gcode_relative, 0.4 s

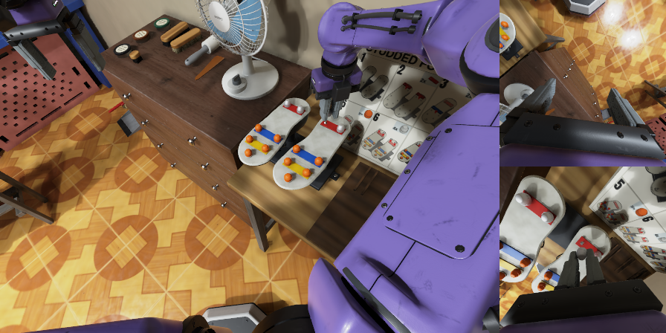R 560 -421 203, 0 0 -100, 7 -100 0, 17. L 588 100 417, 0 0 -100, 0 100 0, 94. Base. Camera 111 -238 681, 56 5 -83, -10 -99 -13

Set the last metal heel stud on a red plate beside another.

T1 G91 G1 X2.5 Y-0.3 Z-22.3 A0.0 B0.0 C0.0 S0.0
